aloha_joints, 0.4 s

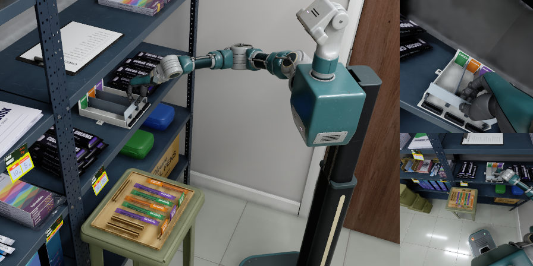R joints 42 62 -40 97 35 -65 63, 623 -385 395, 22 5 -98, 84 -51 16, 1, tips 15 39 125, 24 55 126, 6 55 125, -10 42 59, -22 40 54. Torso joints 772. Base. Camera 695 1293 1536, -16 -78 -61, -99 16 5
[0.725, 1.088, -0.692, 1.690, 0.609, -1.134, 1.099, 0.01, 0.015, 0.039, 0.125, 0.024, 0.055, 0.126, 0.006, 0.055, 0.125, -0.010, 0.042, 0.059, -0.022, 0.040, 0.054, 0.772, 0.000, 0.000, 0.000]

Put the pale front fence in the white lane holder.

[0.702, 1.083, -0.696, 1.681, 0.586, -1.108, 1.113, 0.00, 0.016, 0.047, 0.123, 0.023, 0.052, 0.124, 0.006, 0.052, 0.124, -0.011, 0.042, 0.059, -0.021, 0.040, 0.055, 0.772, 0.000, 0.000, 0.000]
